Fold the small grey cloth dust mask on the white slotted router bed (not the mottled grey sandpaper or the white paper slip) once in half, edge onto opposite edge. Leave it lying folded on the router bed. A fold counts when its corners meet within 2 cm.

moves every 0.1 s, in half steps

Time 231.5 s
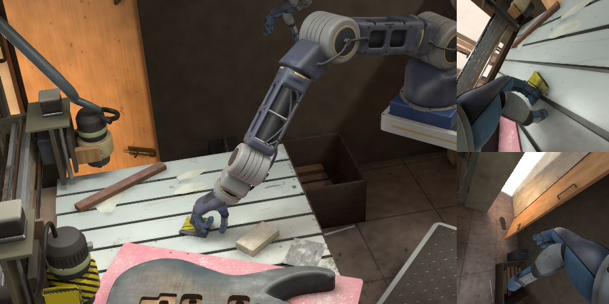C533 R519726732500600500419500558080t513490603i518589604m503590605r489590602e604625718 L469772582504600498597495477026t513481604i519442605m505442604r492466555e539674617

hold
L507512501501500498500i501497501m500498501
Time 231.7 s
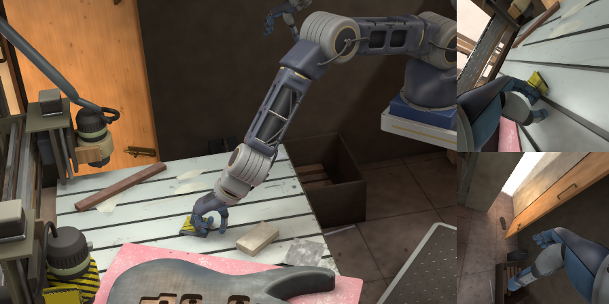C533 R519726732500600500419500558080t513490603i518589604m503590605r489590602e603626718 L469772582504600498597496477026t513481604i519443605m505442604r492466555e539674617

hold
Li501496501m500497501
hold
Li502496501m500497502
Li502495501m500497502
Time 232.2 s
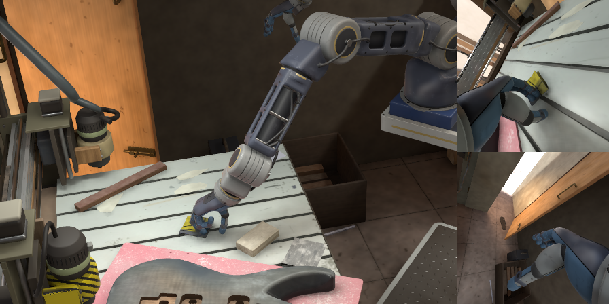C533 R519726732500600500419500558080t513490603i518589604m503590605r489590602e603626718 L469772582504600499597496477027t513481604i520442605m505442604r492466555e539674616

L506510502m500496502
L506496502
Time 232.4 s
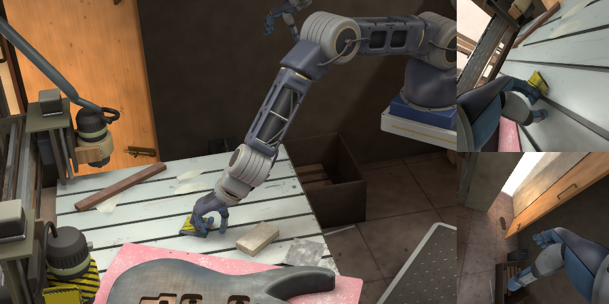C533 R519726732500600500419500558080t513490603i518589604m503590605r489590602e603626718 L469772582504600499597496478027t513481604i520442605m506441605r492466555e539674616

L506476502t500503500i501492501m500493502
L505454504500492500500t500511501i501483500m499484501
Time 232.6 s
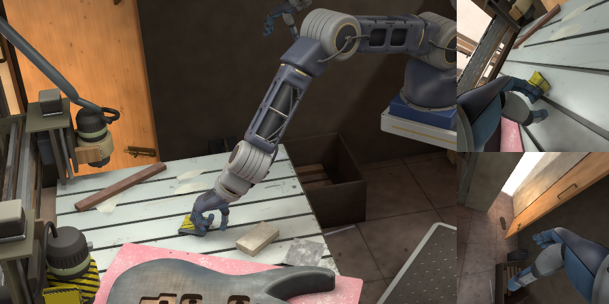C533 R519726732500600500419500558080t513490603i518589604m503590605r489590602e603626718 L469769583505600499597495478034t513482604i521436606m506436606r492466555e539672617

L503442505499482502500t500511500i499490499m500490499
L504438517500474503500t500508500i499496500m500495499
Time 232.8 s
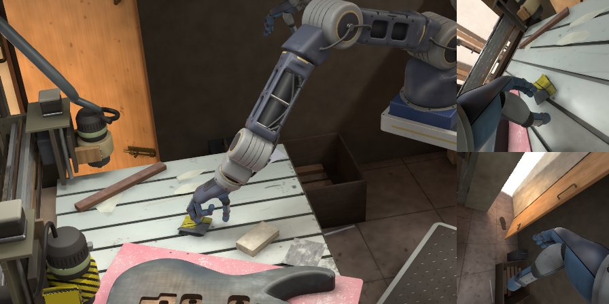C533 R519726732500600500419500558080t513490603i518589604m503590605r489590602e604626718 L469762584504600499599496487050t513490605i521427605m505428606r492466555e541667619

L508436531500468503500i499502500m500501499
L510440543500466503500
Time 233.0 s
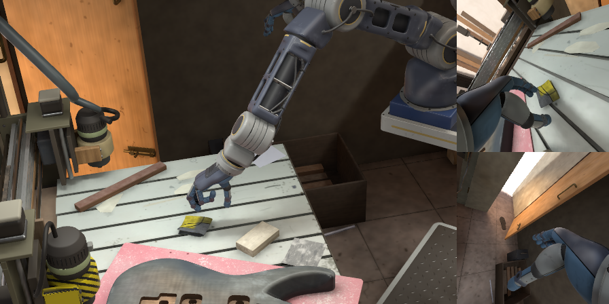C533 R519726732500600500419500558080t513490603i518589604m503590605r489590602e604626718 L470755588503600499600497499050t512492604i520429606m505429605r492466555e543659624

L511450555500468503500
L512464556500470503500
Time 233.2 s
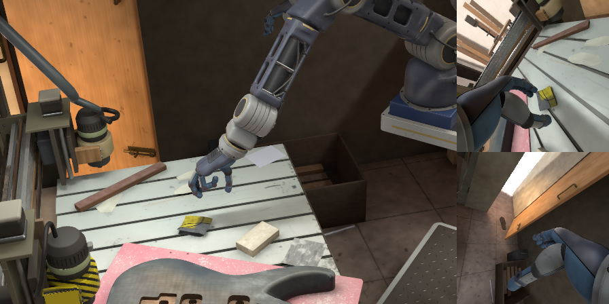C533 R519726732500600500419500558080t513490603i518589604m503590605r489590602e604626718 L471751594501600500599499512050t512492604i520429606m505429605r492466555e545652629

L512476547499472504500
L508486534500482503500
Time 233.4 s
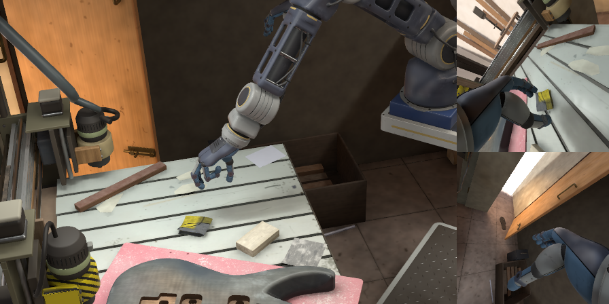C533 R519726732500600500419500558080t513490603i518589604m503590605r489590602e604626718 L472749598500600500598500521050t513492604i520429606m505429605r492466555e547647632

L507492519
L505496510
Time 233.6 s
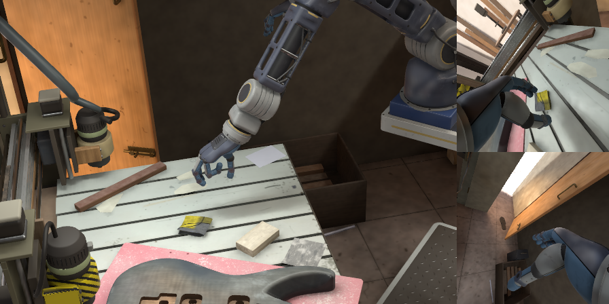C533 R519726732500600500419500558080t513490603i518589604m503590605r489590602e604626718 L473748600500600500597500522050t513492604i520429606m505429605r492466555e548645633

hold
hold
